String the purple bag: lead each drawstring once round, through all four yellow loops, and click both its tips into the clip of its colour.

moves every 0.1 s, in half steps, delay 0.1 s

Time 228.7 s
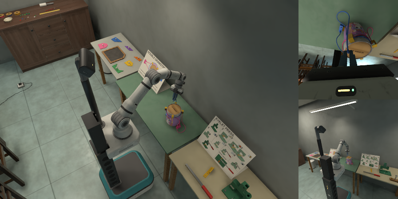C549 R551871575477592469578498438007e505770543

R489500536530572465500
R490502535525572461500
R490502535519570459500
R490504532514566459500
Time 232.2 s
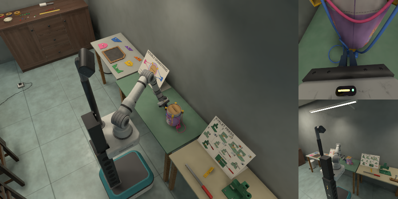C549 R543919577549570448427500431007e492795571

R501518498
R501518498
R500500500500500500500
R500500500502500501500
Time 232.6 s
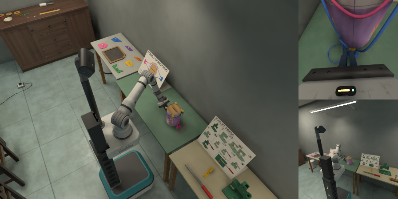C549 R543921577549569447427500432007e492797571

hold
hold
hold
hold
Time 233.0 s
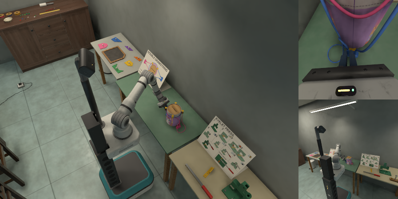C549 R543921577549570448427500432007e492797571

R500498500502500501500
hold
hold
R500498500500500500515
R500498500500500500506
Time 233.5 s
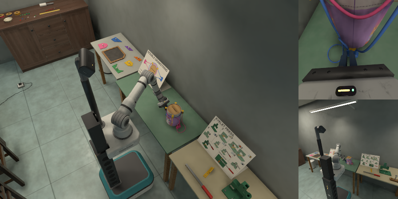C549 R543921577548571448427500432007e493796571

hold
hold
R497496500
R487482511
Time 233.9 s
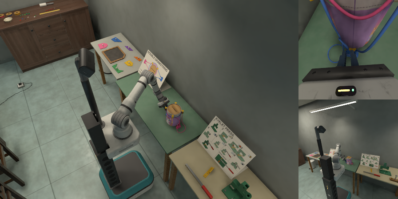C549 R543921577548571448427500432013e493796571

R477464523
R470446528505500503500
R472434526510500510540
R473414520522500521540
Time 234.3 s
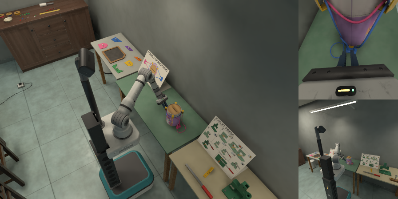C549 R538913581547573450427500431013e489791571

R473398518531500529540
R472386515537500534540
R472386515538500537540
R472386515538500537536
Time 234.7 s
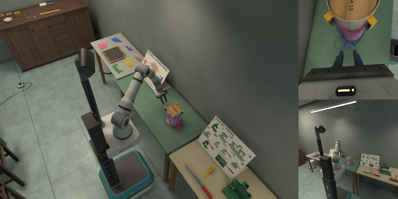C549 R532892585531589468427500431035e485768558

R471388516538500537500
R471386516538500537500
R474392516536500533500
R483430510524500522500
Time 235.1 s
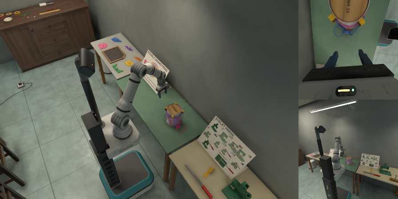C549 R526869588507600493427500431066e480750539

hold
hold
R502502501
hold
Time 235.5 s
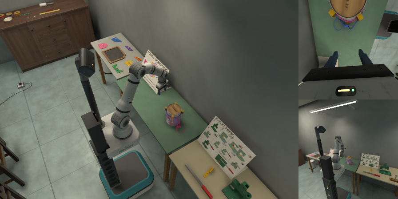C549 R525863589501600500427500431066e479745533

hold
hold
R500500497
hold
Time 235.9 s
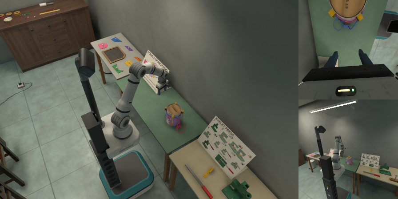C549 R525863589500600500427500431066e479745533

hold
hold
hold
hold
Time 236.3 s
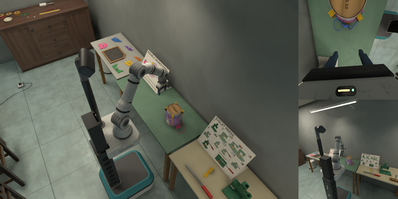C549 R525863589500600500427500431066e479745533

hold
hold
hold
hold
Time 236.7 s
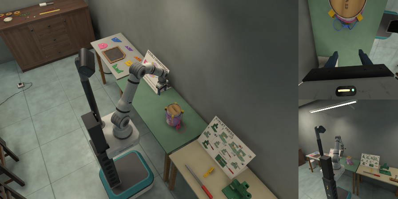C549 R525863589500600500427500431066e479745533

done
